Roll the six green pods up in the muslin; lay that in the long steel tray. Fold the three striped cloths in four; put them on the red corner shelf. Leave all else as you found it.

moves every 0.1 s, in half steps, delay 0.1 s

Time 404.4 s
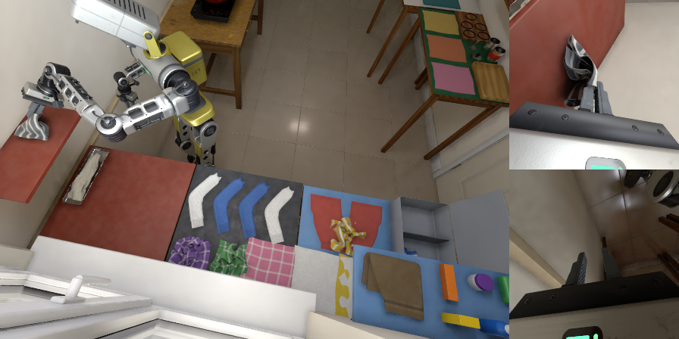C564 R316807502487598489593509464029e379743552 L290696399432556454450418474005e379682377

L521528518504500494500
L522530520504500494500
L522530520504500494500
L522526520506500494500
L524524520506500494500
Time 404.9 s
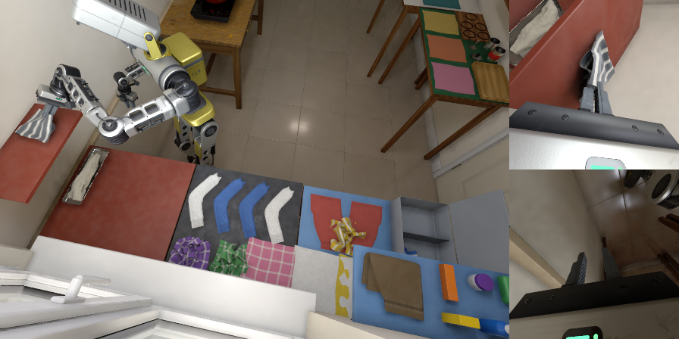C564 R316807502487598489593509464029e379744553 L296704404434561455446421472005e380686376

L524520520504500494500
L523520518504500494500
L517516517504500494500
L513510511504500496500
hold
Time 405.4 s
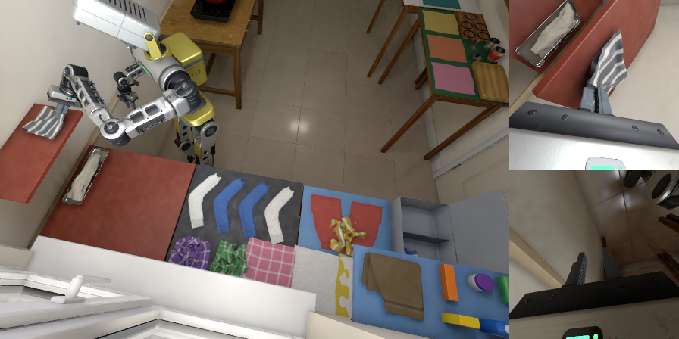C564 R316807502487598489593509464029e379744553 L302710409438566458441425469005e379689377

L502502500
hold
hold
hold
L496500506
L495500512
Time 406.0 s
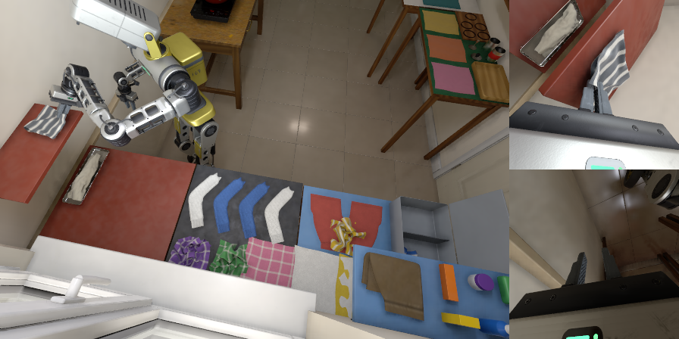C564 R316807502487598489593509464029e379744553 L303710410438567459441426468005e379690377

L495500514
L495500512
hold
hold
L500500500
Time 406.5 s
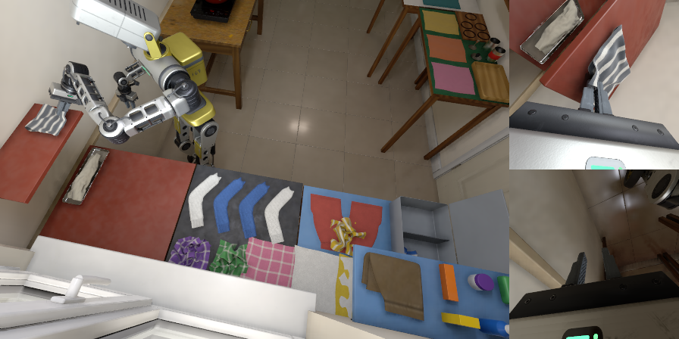C564 R316807502487598489593509464029e379744553 L302710413438567459441426468005e378689379

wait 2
L500498500500500500510
L500496500500500500512
L502494500
L502494502
L506492506
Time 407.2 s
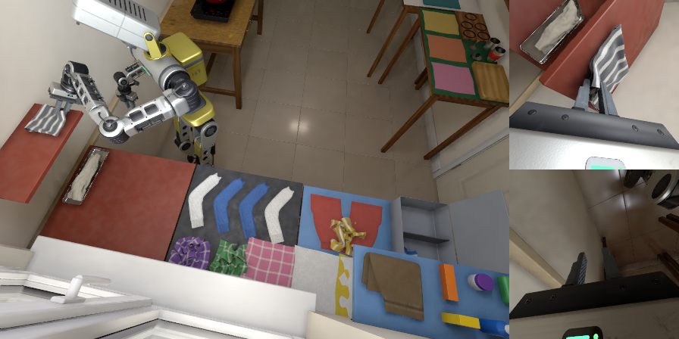C564 R316807502487598489593509464029e379744553 L302710413438567459441426468017e377689379

L513486509500500500503
L519480513
L523480514498500500500
L525482514488504503500
L527486514477510508504
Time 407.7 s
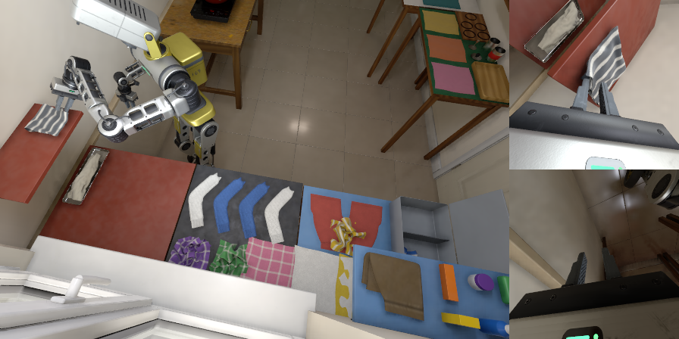C564 R316807502487598489593509464029e379744553 L306705416438567458441426469020e377687380

L529492512471514508500e504478496
L531494508471514508500
L538500499470514502500
L548506492468514496504
L553510484467514492500
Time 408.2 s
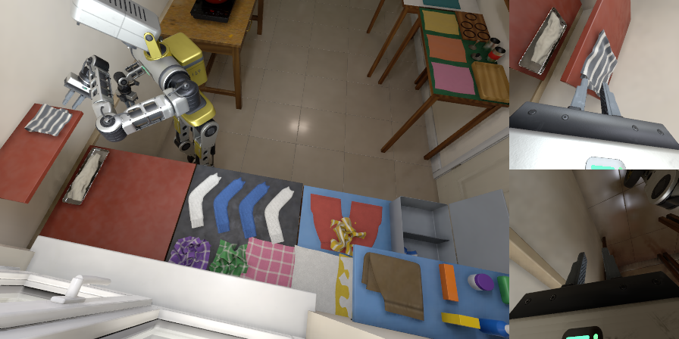C564 R316807502487598489593509464029e379744553 L315703418429551451443418496024e379683378

L555512478469512490500e520480474
L556516476469510490500e520478474
L554518476469512488503
L546522477473512484500
L537522479476512480500
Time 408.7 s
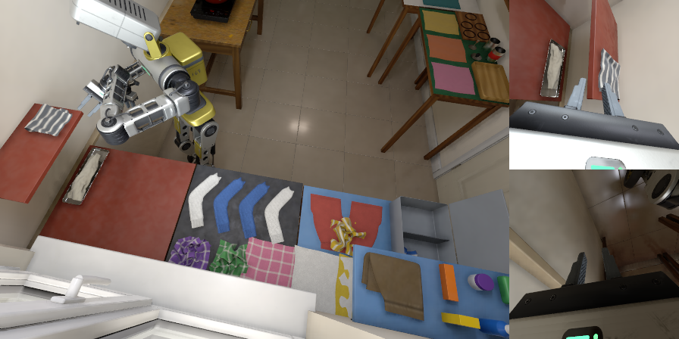C564 R316807502487598489593509464029e379744553 L330707413426541446438427528031e384678371

L529524482478514478500
L523526484480514473503
L521528482480514473500e519486483
L521526482482514473500e519482487
L521526482482514473500
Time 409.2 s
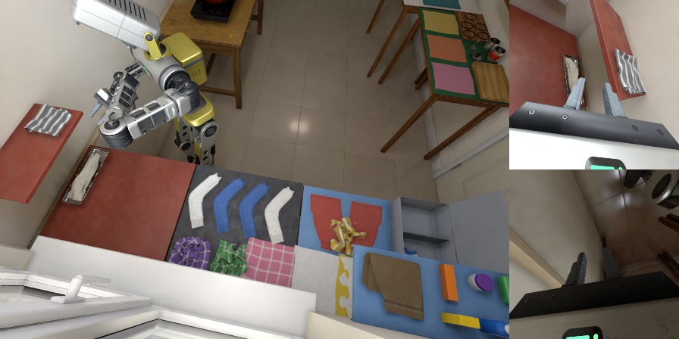C564 R316807502487598489593509464029e379744553 L338714407429546447430450551034e389675366

L521528482482514473500
L521528482482514473500e516474493
R500498498500498500503 L523528482480514473504e514460497
R499490484498492504500 L523526482480514473500e512470499
R498478468497484508504 L521526482482514473500e512484497
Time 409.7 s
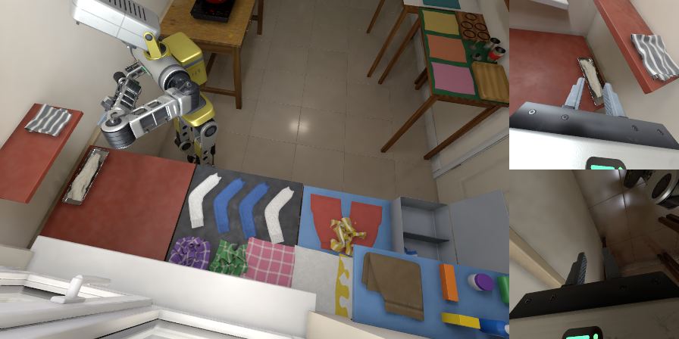C564 R316807502487598488593509465032e379744553 L344722402434554447429479567038e394669364

R494466452495476510500 L521526480482514473500e512488495
R494458440491470513503 L521528480482514473500e510490495
R497456434491468515500 L519528481482514473500
R501458430491468515500 L517528481482514473504
R501462432493468515500 L514538477484518475500
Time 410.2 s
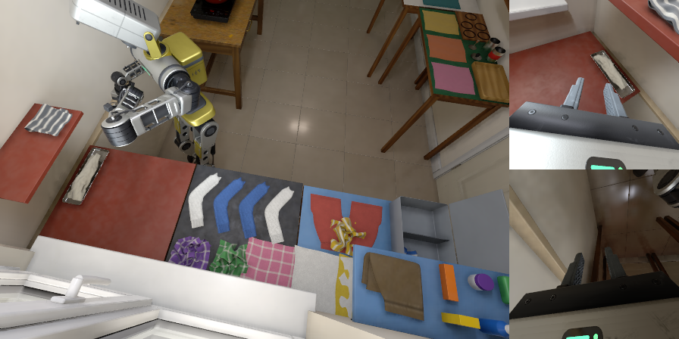C564 R315798488480596479598518487039e375744553 L350729397441560446438510578038e397666363

R503466438497468516504 L512546473490522475505
R507468437499468516500e467510488 L510552471494524474500
R511468435499468516500e465512487 L506554469494524476500e525502484
R511470435499468516500 L504556470494524474500
R513470433499468516503 L504556470494524474503e527520480
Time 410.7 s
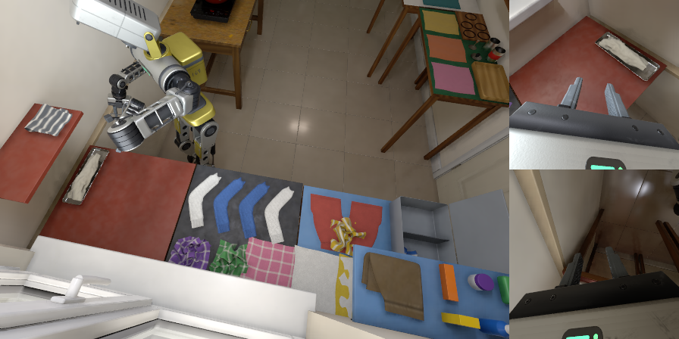C564 R317788470474591469593532516043e367747549 L353742390446568451460531586043e403667359

R513470433499466516500 L504556470494524476500e534542471
R513470433497466516500 L504556470494524474500e536548471
R513470433497468516500 L504556470494524474500e534546475
R515468433499468518503 L506556469494524474504e533546480
R515468433499468518500 L506556467494524474500e533546482
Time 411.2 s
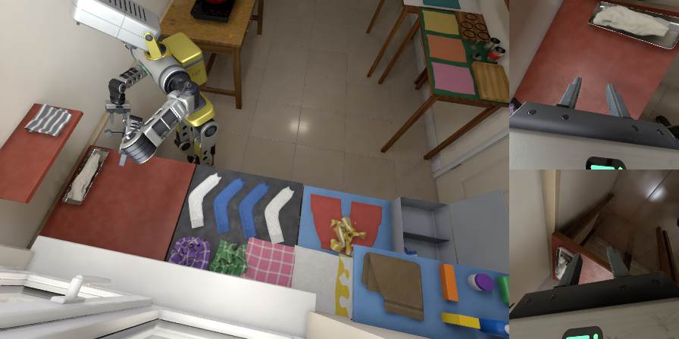C564 R320779451471586459577547543046e357752540 L354758381454578458490542590046e411676352

R513472435499468516500 L504552470494524476500e529544486
R510478449499474512500 L504540478495520482500e520536493
R507484465498484506500 L503528484495514488500e518528495
R505492484498492502500 L501514492498506494500e508516497
Le502508500
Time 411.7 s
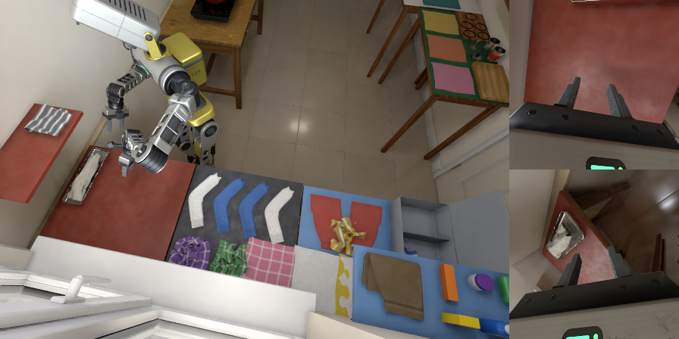C564 R323772436471582451557556560049e349755529 L355770374462584462516546587050e418687349

R500500500500500500500
hold
L500500500500500500500
L500500500
B500500503
B500500508
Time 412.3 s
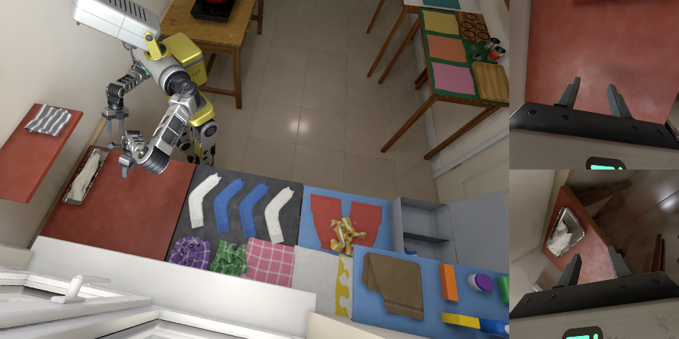C564 R324772435471582451556556561049e349755528 L355771374462585463517546587050e418688349

B500500513
B500500518
B500500524
L502500498 B500500529
B500500534
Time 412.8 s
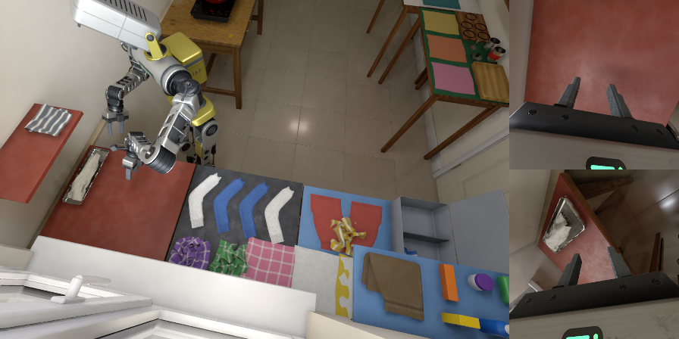C564 R326772430474582449553556564049e346755524 L361771371464585460512546588050e425688349

B500500539
B500500544
R500500498 B500500548
B500500552
B500500556
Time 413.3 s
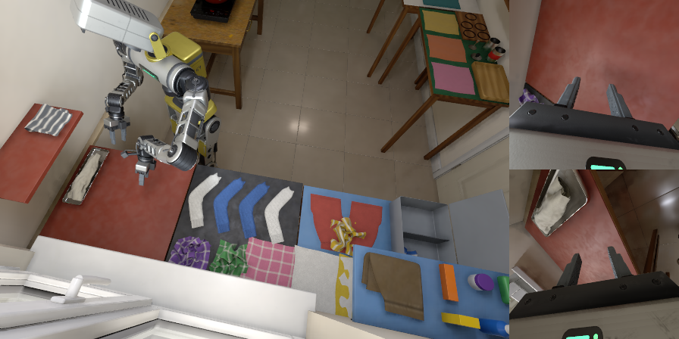C564 R333772417482582446542556571049e338755513 L377771363471585455498546589050e445688352

R502500500 B500500560
B500500564
B500500568
B500500571
R500500500500498500500 B500500574
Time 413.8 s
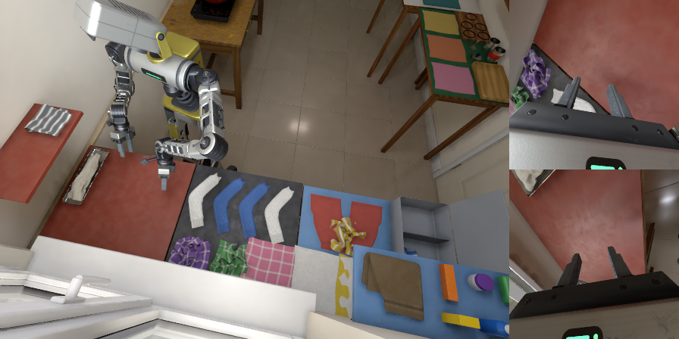C564 R349772399496582443524556579049e331755494 L404771358482585450477546586050e472688363

L502500500 B500500576
B500500578
B500500580
B500500581
B500500582
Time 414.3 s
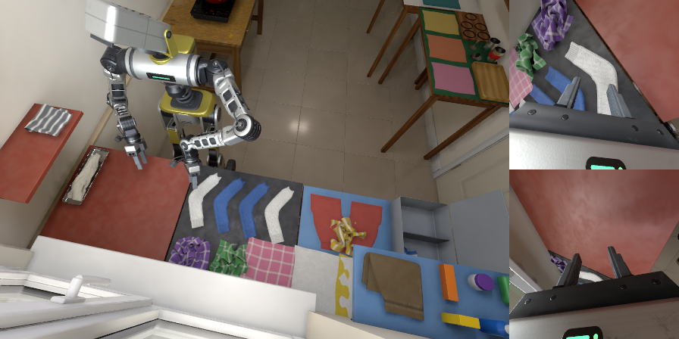C564 R373772383513582444499556583049e327755468 L438771360498585447453546575050e501688385

B500500584
B500500584
B500500584
B500500584
B500500584
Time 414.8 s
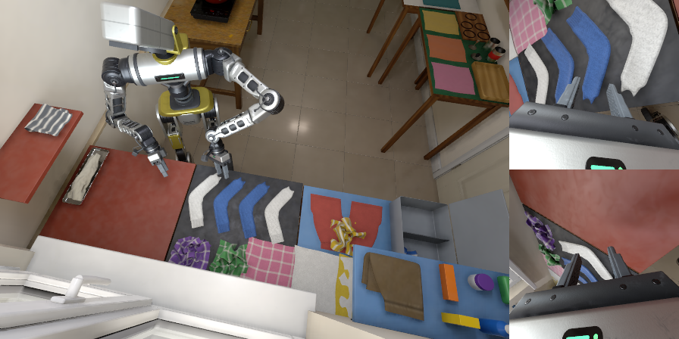C564 R403772374530582452472556578049e333755440 L472771373515585449431546556050e524688417

B500500583
B500500581
B500500579
B500500578
B500500576
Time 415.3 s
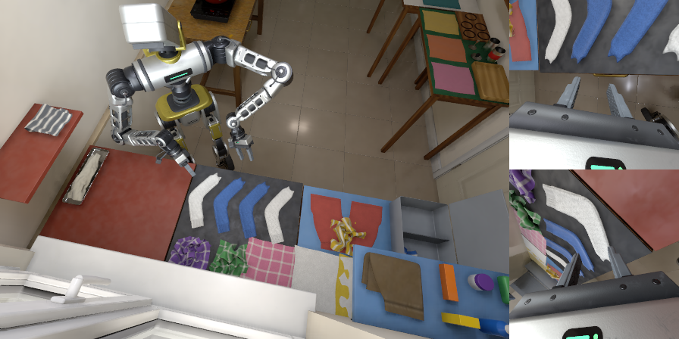C564 R434772376544582463449556565049e347755416 L500771396530585456417546532050e536688455

B500500573
B500500570
B500500567
B500500564
B500500560
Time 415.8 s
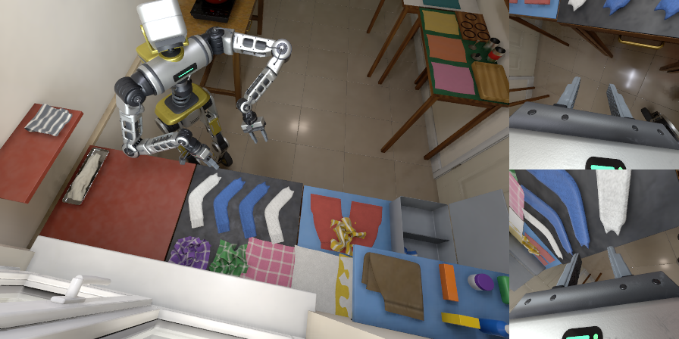C564 R460772385552582477433556549049e365755400 L518771423541585466412546507050e535688489

B500500556
L498500498 B500500551
B500500547
B500500543
B500500538
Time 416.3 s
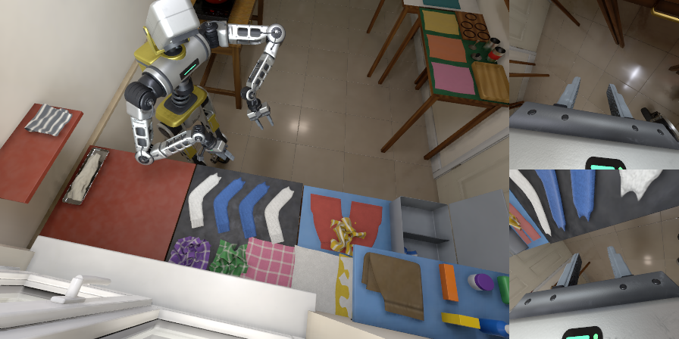C564 R477772397556582489424556534049e381755391 L525771446547585476412546489050e529688514

B500500533
R498500498 B500500528
B500500523
B500500518
R500500500500502500500 L500500498 B500500513
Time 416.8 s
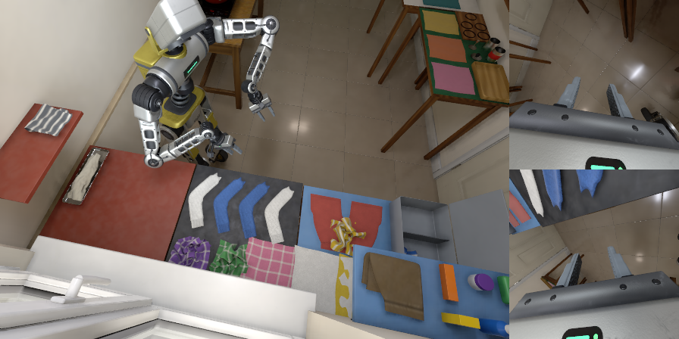C564 R485772405557582495421556524049e390755387 L527771459550585482414546478050e523688527

B500500507
hold
B503500501
B506500503
B506500503
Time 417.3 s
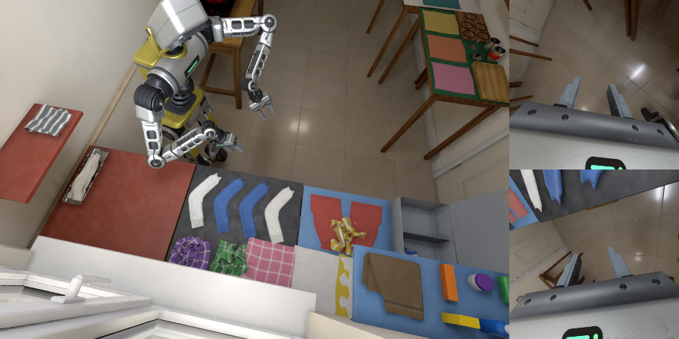C564 R487772406557582496421556523049e393755387 L528771462551585483415546476050e522688530

B504500502
hold
hold
hold
hold
hold
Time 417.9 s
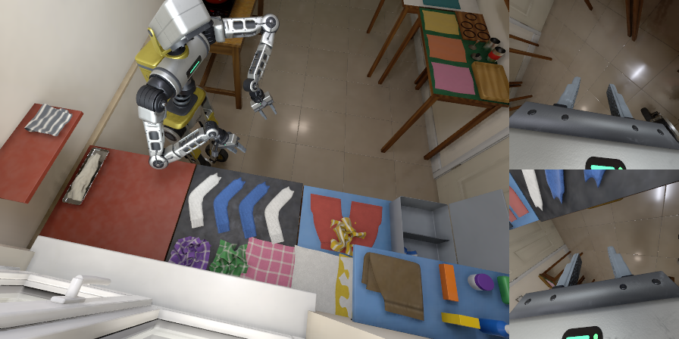C564 R489772406557582497420556522049e395755386 L530771462551585484415546475050e523688530

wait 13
R506486494498500500500 L500484494502506498500
R513472485496502498500 L501464488506512494503
R518458479496502498500 L503446482507518491500
R522448474494502498500 L502436476509522491500
R524444472492502497500 L502432474509524489500e497446486
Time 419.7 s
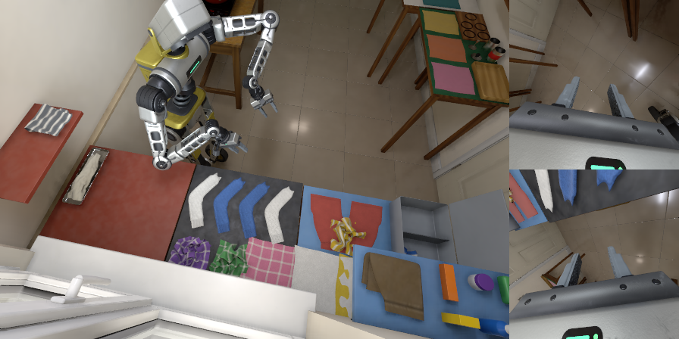C564 R492765402558581494421558521049e400755385 L530762459553583482415551486053e523684529

R524444470492502497500 L502430476509524489503
R524444470494502498500e553486478 L500430476511524489500
R524446472494502498500 L502432476509524489500
R518458477494502498500 L503448480507518491500
R513470485496500498500 L501464488506512496500
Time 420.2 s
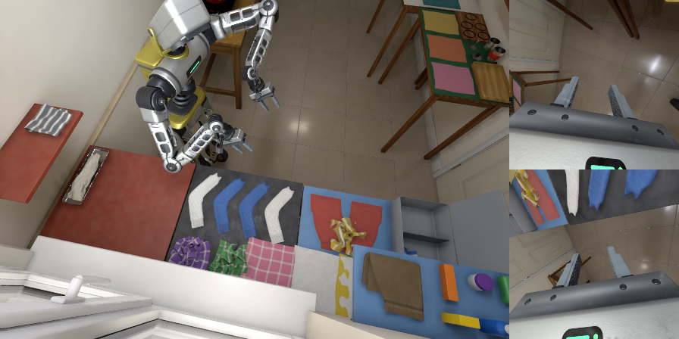C564 R499750394559579487423561519049e414753380 L530743452556579476420560510056e521669527

R508484493498500498500 L500482494
hold
hold
B500500501
B500500507
B500500519
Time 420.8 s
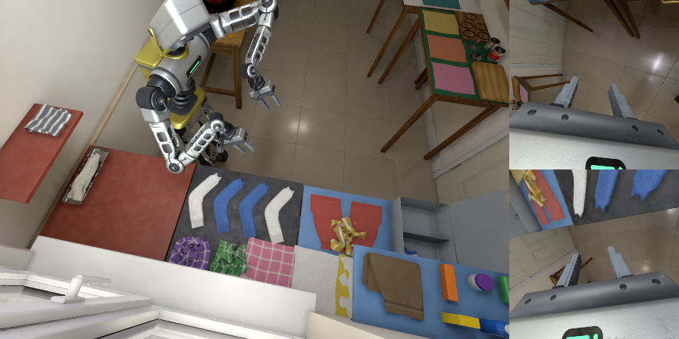C564 R500747393560579486423562518049e418752379 L530740451556579476422560514056e520666526

B500500533
R500500502 L502500502 B500500545
R502500502 B500500555
L500500502 B500500563
R500500502 B500500569
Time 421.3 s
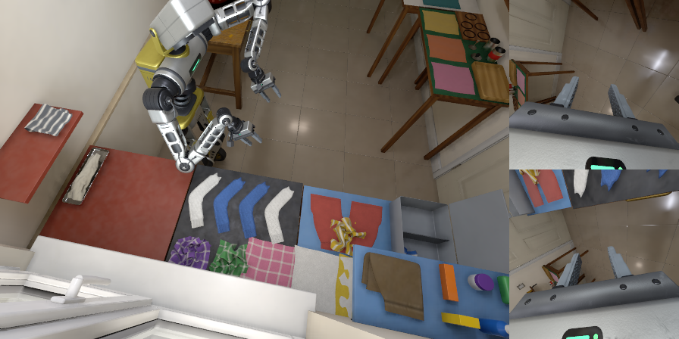C564 R510747406561579494422562507049e430752380 L532740467559579484420560503056e512666540

B500500572
B500500573
B500500570
B500500565
B500500557
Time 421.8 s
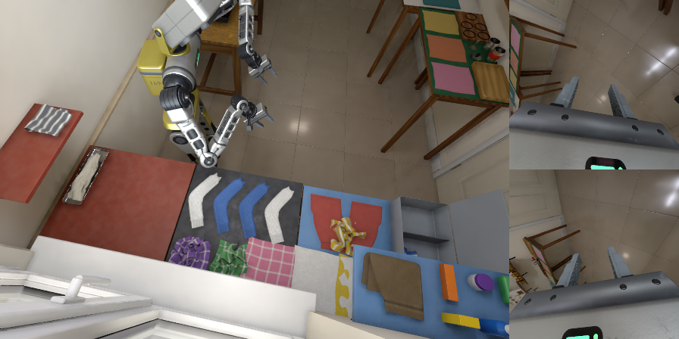C564 R524747434561579511423562486049e454752388 L528740499561579501422560481056e489666564

B500500547
B500500536
R500500498 B500500523
B500500510
R500500496 L502500498 B505500500
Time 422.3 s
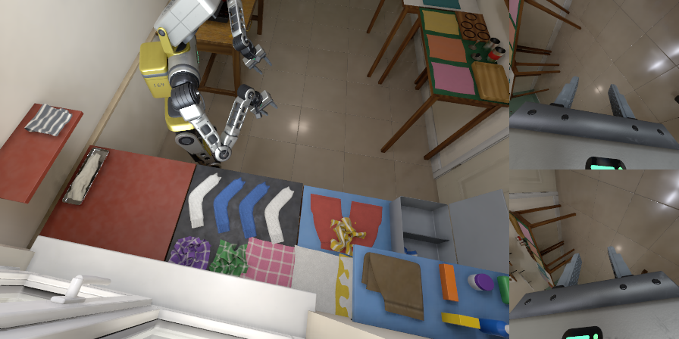C564 R529747452558579521426562473049e467752395 L522740517560579511427560469056e472666575

B514500494
B526500490
R504502502 B537500487
L502502500 B545499484
B552499482
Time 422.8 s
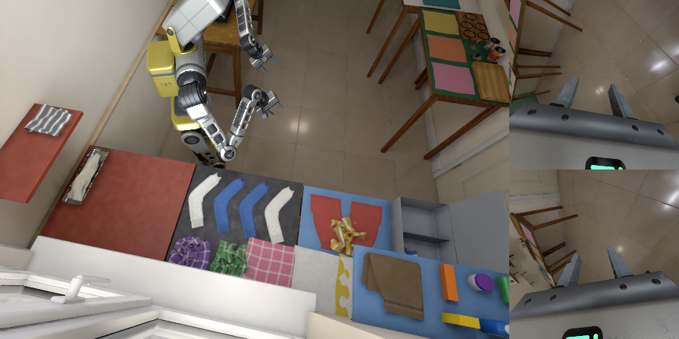C564 R538747451559579520426562475049e475752395 L533740516561579509426560471056e485666575

B558499480
L502500500500502500500 B563499478
B565498477
B564498477
R500500498 L500500498 B562499478
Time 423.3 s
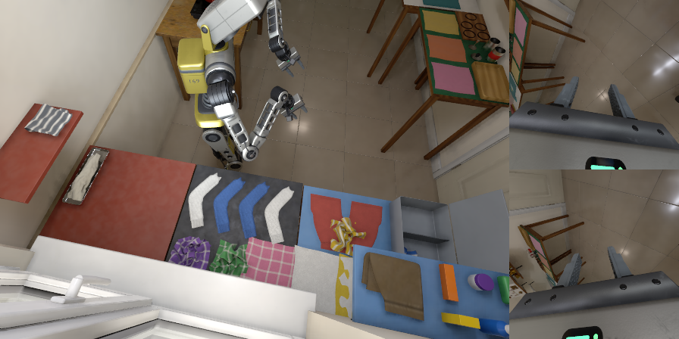C564 R569747446560579515424562481049e502752395 L569740511561579504424560477056e526666573

B559499479
B553499481
B546499483
L496498500 B537500486
B528500490
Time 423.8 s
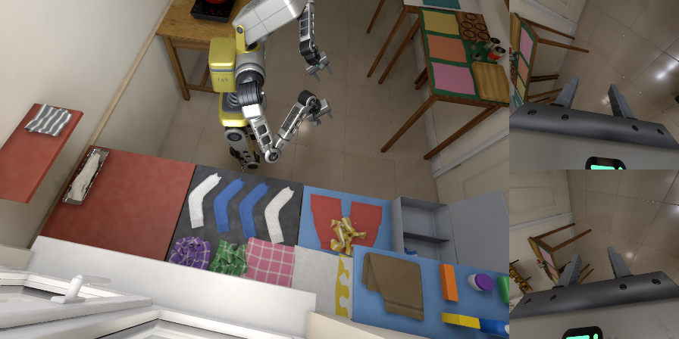C564 R598747438561579510422562487049e527752393 L603740503561579499422560483056e565666569

L498498502 B517500494
B507500498
B506500500
B513500500
B524500499
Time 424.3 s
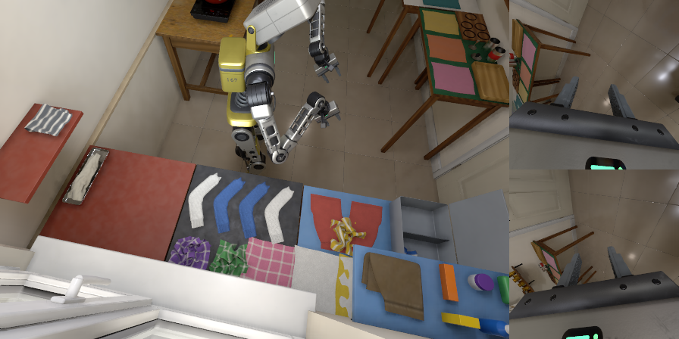C564 R605747436561579509422562489049e534752392 L612739501561579498422561485056e576666567

B534500500
B542500500
B549500500
B555500499
B560500499
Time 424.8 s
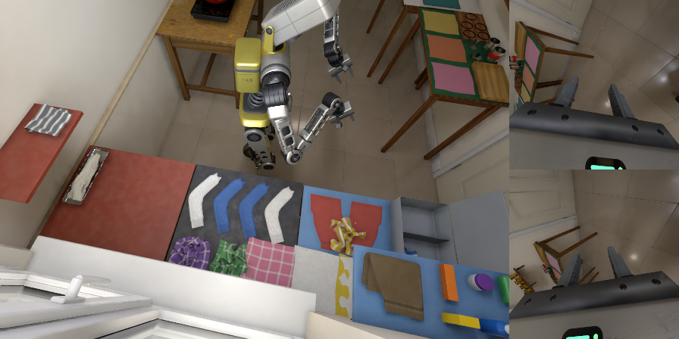C564 R625747435561579509422562489049e553752392 L632739500561579498422561485056e595666567

B564500500
B566500500
B567500500
B566500499
B564500499
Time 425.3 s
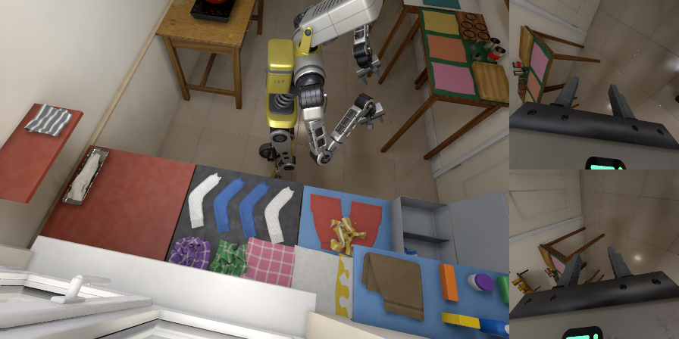C564 R661747434561579509422562489049e589752390 L668740499561579498422560485056e631666565

B560500500
B555500500
B549500500
B542500500
B534500500
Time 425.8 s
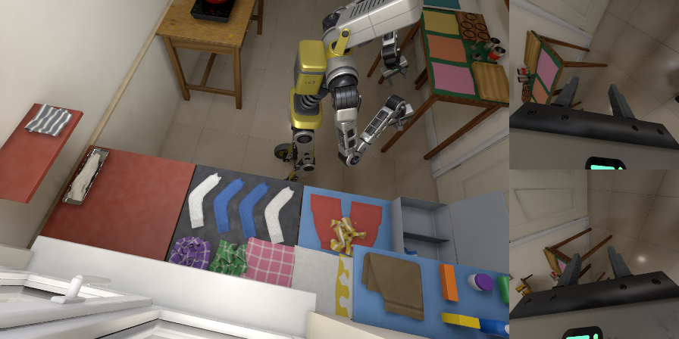C564 R693747433561579509422562489049e621752389 L700740497561579498422560485056e663666564

B525500499
B515500499
B506500500
B502500497
B503500489
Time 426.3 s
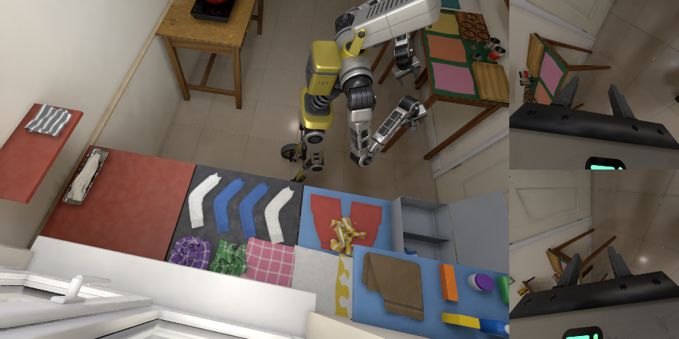C564 R705747432561579509422562489049e633752389 L713740497561579498422560485056e676666564

B507500481
R502502500 B511499474
L502502498 B514499466
R500500498 B516500459
B518500453
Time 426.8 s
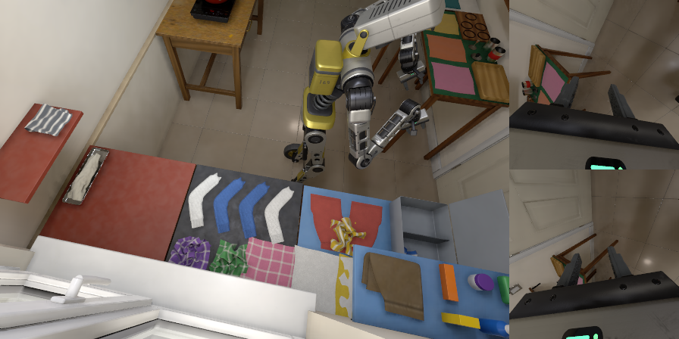C564 R706747423562579504422562495049e630752386 L718740487561579493421560492056e687666557

L500500500 B520499447
B522498441
B524498436
B526499432
B528499428
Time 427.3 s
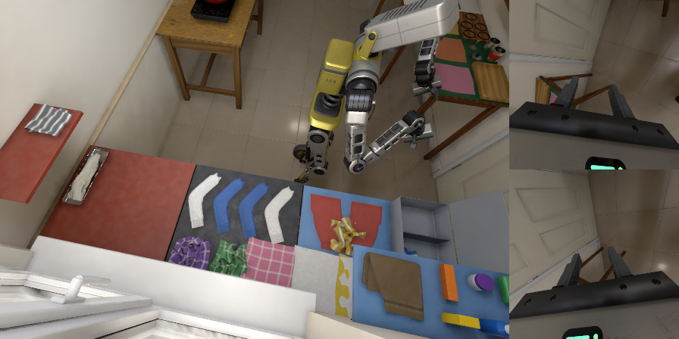C564 R704747400561579491422562512049e623752380 L730740460558579480421560509056e714666534

L500500498 B529498424
R498502498 B529497421
B530497420
B531498419
B531498419
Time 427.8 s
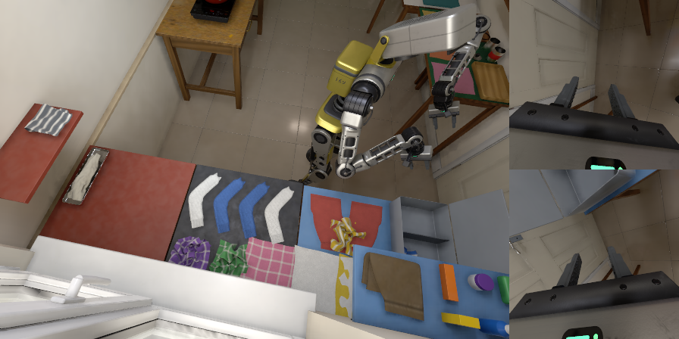C564 R693747369556579473429562534049e610752374 L736740419550579464427560532056e743666494

B530498419
B530498420
B529498422
B528498425
B527498428
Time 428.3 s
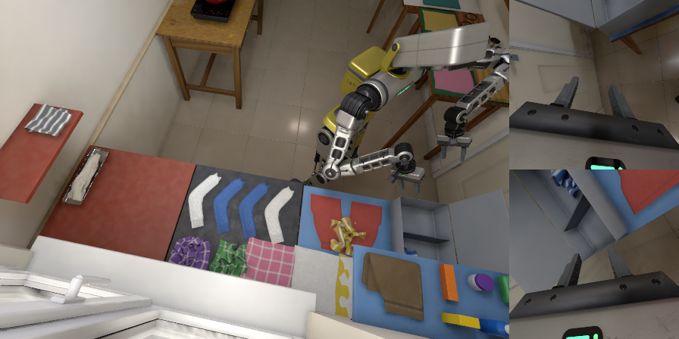C564 R674747342545579457443562555049e595752372 L729740376536579450440560553056e759666446

B526498431
B524498436
B522499442
B520499447
R502498500 L502500502 B518500453
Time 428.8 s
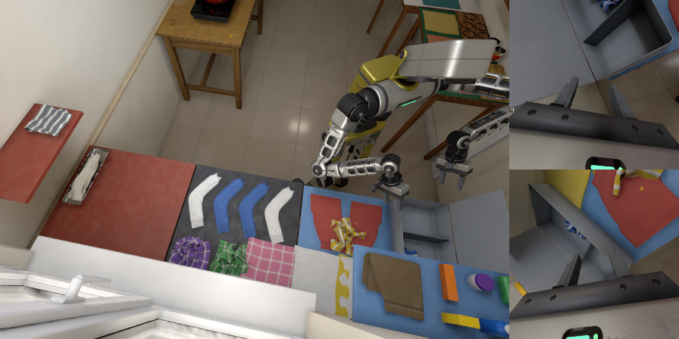C564 R651747325532579447459562567049e583752374 L714740344522579443456560566056e761666404

B515500460
B512500467
L500498502 B510499474
B507500482
R502500500 B504500489
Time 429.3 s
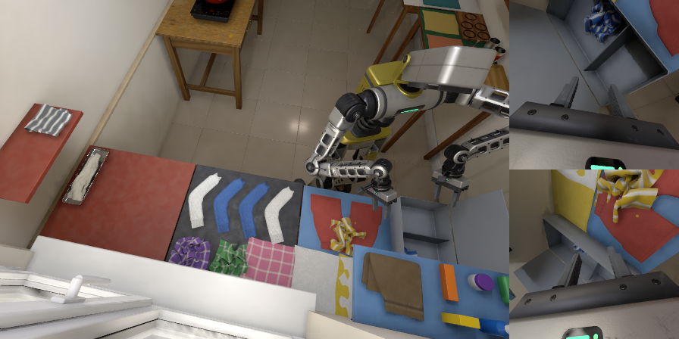C564 R637747318524579443469562573049e577752377 L702740328513579440466560572056e757666380

L502500502 B501500494
B500500488
B500500473
B500500456
L498500498 B500500444
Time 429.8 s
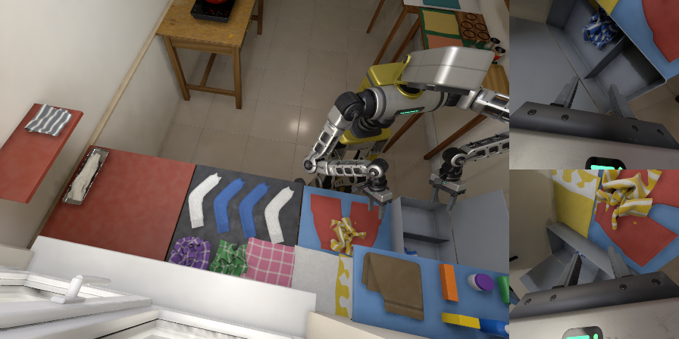C564 R631747318521579442474562574049e575752380 L696740324510579439470560574056e754666373

R498500500 B500500437
B500500435
B500500439
B501500448
B500500461
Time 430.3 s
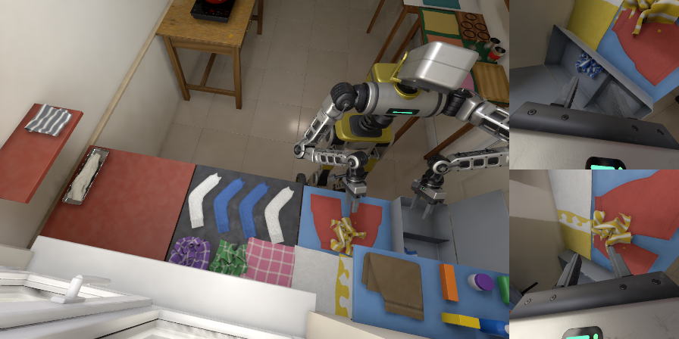C564 R605747325507579439492562578049e565752399 L670740316496579439488560579056e738666351

B500500477
hold
R502500500 L502500500
hold
hold
